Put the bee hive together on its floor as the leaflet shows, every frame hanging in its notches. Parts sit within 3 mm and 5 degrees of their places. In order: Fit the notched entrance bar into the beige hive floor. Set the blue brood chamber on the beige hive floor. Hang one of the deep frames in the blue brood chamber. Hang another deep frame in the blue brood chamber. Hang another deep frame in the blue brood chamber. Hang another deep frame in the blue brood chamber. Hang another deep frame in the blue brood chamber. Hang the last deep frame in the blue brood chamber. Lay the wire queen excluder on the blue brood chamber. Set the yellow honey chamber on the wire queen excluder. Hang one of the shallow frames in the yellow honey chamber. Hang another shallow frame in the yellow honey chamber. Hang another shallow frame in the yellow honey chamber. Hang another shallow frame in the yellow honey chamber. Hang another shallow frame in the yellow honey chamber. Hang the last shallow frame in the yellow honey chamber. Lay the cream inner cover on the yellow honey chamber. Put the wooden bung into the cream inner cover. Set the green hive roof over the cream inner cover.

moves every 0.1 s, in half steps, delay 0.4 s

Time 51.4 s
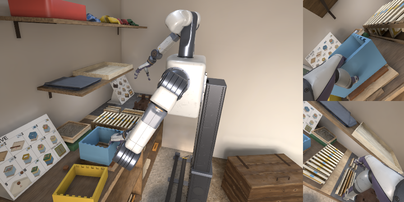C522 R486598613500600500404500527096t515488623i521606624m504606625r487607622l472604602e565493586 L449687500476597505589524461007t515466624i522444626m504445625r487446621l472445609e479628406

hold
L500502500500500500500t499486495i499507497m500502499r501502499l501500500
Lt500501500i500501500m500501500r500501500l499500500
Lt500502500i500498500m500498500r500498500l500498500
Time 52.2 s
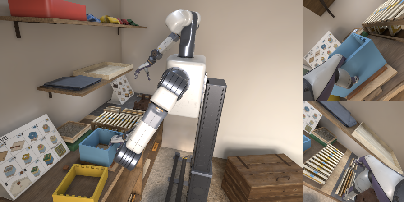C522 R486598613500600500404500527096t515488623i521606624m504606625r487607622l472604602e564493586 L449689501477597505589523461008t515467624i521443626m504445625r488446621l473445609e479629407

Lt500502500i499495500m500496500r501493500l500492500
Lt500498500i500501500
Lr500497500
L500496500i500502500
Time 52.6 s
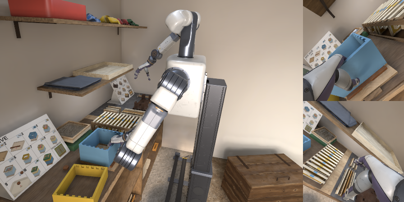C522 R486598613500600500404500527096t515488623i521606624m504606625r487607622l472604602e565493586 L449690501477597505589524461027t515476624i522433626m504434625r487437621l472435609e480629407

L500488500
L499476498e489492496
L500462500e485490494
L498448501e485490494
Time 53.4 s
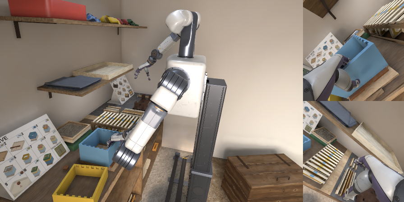C522 R486598613500600500404500527096t515488623i521606624m504606625r487607622l472604602e565493586 L449685500476597506589524461032t515477624i521429625m504430625r487429621l472427609e478628406

L500468500e492496499
L498482501e496496501
hold
L500498500
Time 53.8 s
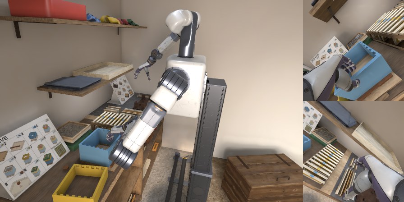C522 R486598613500600500404500527096t515488623i521606624m504606625r487607622l472604602e565493586 L449671500476597506589524461032t515477624i521429625m504430625r487429621l472427609e475625405

hold
hold
L509500498501498502500
L519500495501496502500
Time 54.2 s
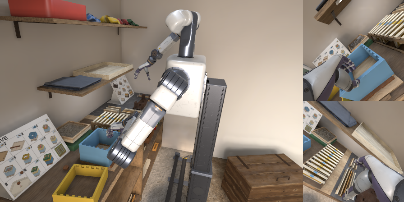C522 R486598613500600500404500527096t515488623i521606624m504606625r487607622l472604602e564493586 L449666501476597506589524461032t515477624i521429625m504430625r487429621l472427609e473624405

L537500489503492500500
L552500485504490499500
L559500485504488499500e532520498
L556502484503488500500e528518501
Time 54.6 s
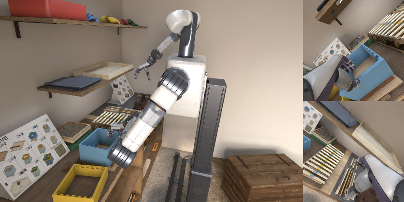C522 R486598613500600500404500527096t515488623i521606624m504606625r487607622l472604602e564493586 L450666500476597506589525462032t515477624i521429625m504430625r487429621l472427609e474625405

L541502488503490500500
L525500493503494500500
L510500497
hold
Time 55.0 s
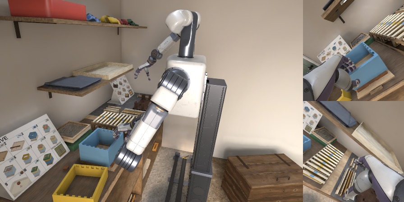C522 R486598613500600500404500527096t515488623i521606624m504606625r487607622l472604602e565493586 L461666497476597507592525470032t515477624i521429625m504430625r487429621l472427609e480628404

hold
hold
L500500500
B500494497
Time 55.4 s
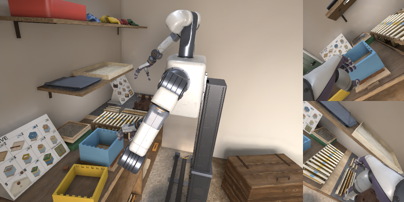C522 R486598613500600500404500527096t515488623i521606624m504606625r487607622l472604602e565493586 L466666496475597507593526474032t515477624i521429625m504430625r487429621l472427609e484630404

B500484493
B500473487
B501462482
B501453478
B502446476
B504440473
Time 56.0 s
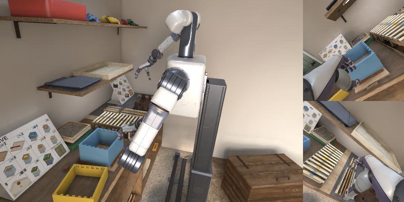C522 R487597615500600501404500528096t515488623i521606624m504606625r487607622l472604602e566493589 L466666498475597508593526473032t515477624i521429625m504430625r487429621l472427609e484630407

B504435470
B506435469
B508436470
B509438471
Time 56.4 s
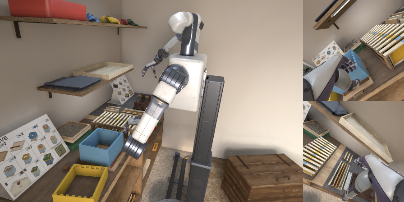C522 R502598639500600500406500534096t515488623i521606624m504606625r487607622l472604602e579493607 L474666524476597509591526467032t515477624i521429625m504430625r487429621l472427609e485630430

B510441472
B510448475
B509457480
B508465483
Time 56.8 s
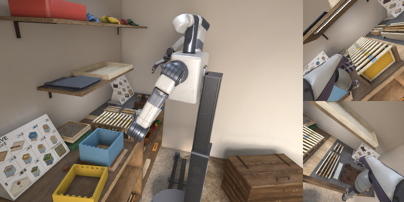C522 R524598671500600500409500542096t515488623i521606624m504606625r487607622l472604602e597493632 L485666559476597511587526459032t515477624i521429625m504430625r487429621l472427609e487630465

B506476488
B503486493
hold
hold
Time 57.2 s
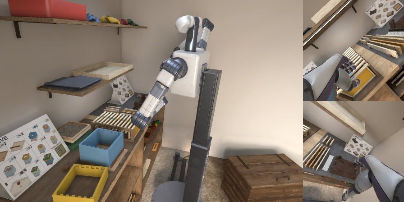C522 R542598698500600500413500549096t515488623i521606624m504606625r487607622l472604602e612493652 L494666589477597513584526453032t515477624i521429625m504430625r487429621l472427609e490631494

hold
hold
hold
hold
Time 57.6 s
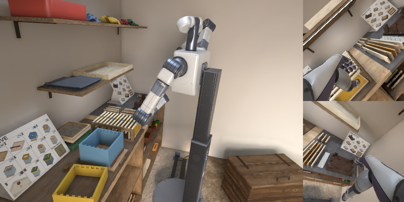C522 R548598706500600500414500551096t515488623i521606624m504606625r487607622l472604602e617493658 L498666598478597513583526450032t515477624i521429625m504430625r487429621l472427609e491631504

hold
hold
hold
Li500499500
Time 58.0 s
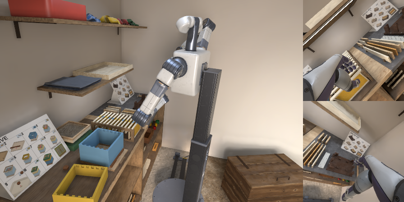C522 R547597704500600500414500551096t515488623i521606624m504606625r487607622l472604602e616493658 L497666596478597514583526451032t515477624i521429625m504430625r487429621l472427609e490630503

Lt499506501i499492502m500506497r500503499l500501500
Lt499518502i497480502m500518482r501517489l502511497
Lt500529500i496474500m501527462r502530469l506527485
Lt500529498i495474497m502520459r502526455l507534463
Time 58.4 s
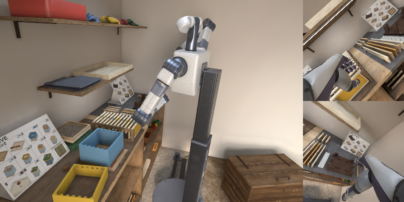C522 R547598704500600500414500551096t515488623i521606624m504606625r487607622l472604602e616493658 L497666597478597514583526451032t515477624i521429625m504430625r487429621l472427609e490630503

Lt501520497i497483496m502508468r502513460l504522455
Lm501501487r501503477l500508468
Lt500503499m500500495r500500493l500500488
Lm500500497r500500495l500499496
